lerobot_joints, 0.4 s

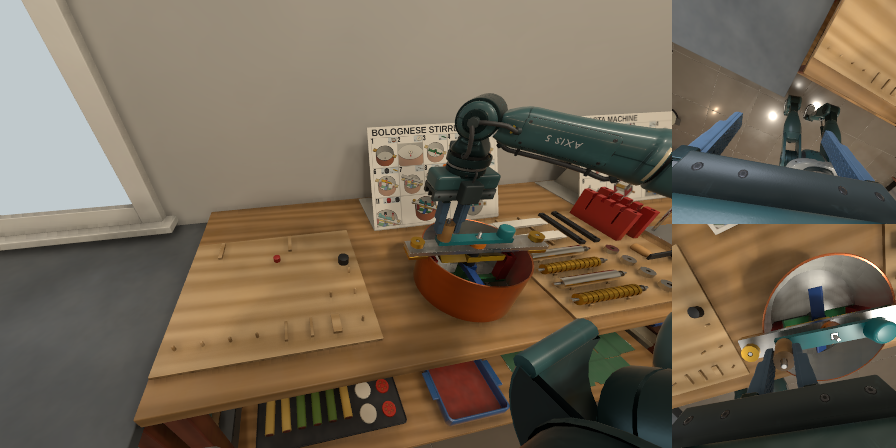R joints 123 78 -116 106 -81 95 47, 399 -410 170, -1 0 -100, -34 -94 0, 24. L joints 130 64 -89 125 -53 109 -113, 291 248 310, 0 0 -100, 0 -100 0, 110. Torso joints 336. Base. Head -24 36. Camera 109 -36 479, 74 -33 -59, -41 -91 0
{"right_j1.pos": 123.5, "right_j2.pos": 77.5, "right_j3.pos": -116.0, "right_j4.pos": 105.7, "right_j5.pos": -81.2, "right_j6.pos": 95.0, "right_j7.pos": 46.8, "right_grip.pos": 22, "left_j1.pos": 130.2, "left_j2.pos": 64.3, "left_j3.pos": -89.4, "left_j4.pos": 124.8, "left_j5.pos": -53.2, "left_j6.pos": 108.9, "left_j7.pos": -113.1, "left_grip.pos": 100, "t1.pos": 336.0, "forward.pos": 0.0, "left.pos": 0.0, "turn_left.pos": 0.0, "pan.pos": -24.0, "tilt.pos": 36.1}

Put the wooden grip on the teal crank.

{"right_j1.pos": 123.5, "right_j2.pos": 77.5, "right_j3.pos": -116.0, "right_j4.pos": 105.7, "right_j5.pos": -81.2, "right_j6.pos": 95.0, "right_j7.pos": 46.8, "right_grip.pos": 33, "left_j1.pos": 130.2, "left_j2.pos": 64.3, "left_j3.pos": -89.4, "left_j4.pos": 124.8, "left_j5.pos": -53.2, "left_j6.pos": 108.9, "left_j7.pos": -113.1, "left_grip.pos": 100, "t1.pos": 335.9, "forward.pos": 0.0, "left.pos": 0.0, "turn_left.pos": 0.0, "pan.pos": -24.1, "tilt.pos": 36.1}
